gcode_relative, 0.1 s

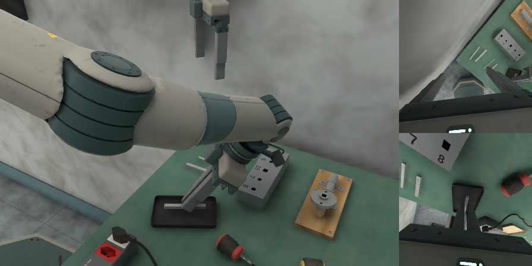R 549 -321 37, -53 20 -83, -37 -93 1, 7. L 699 -44 218, 0 0 -100, 0 -100 0, 128. Camera 380 -867 618, 27 77 -57, 94 -34 0

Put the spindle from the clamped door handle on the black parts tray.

T1 G91 G1 X0.0 Y0.0 Z0.0 A0.0 B0.0 C0.0 S0.0
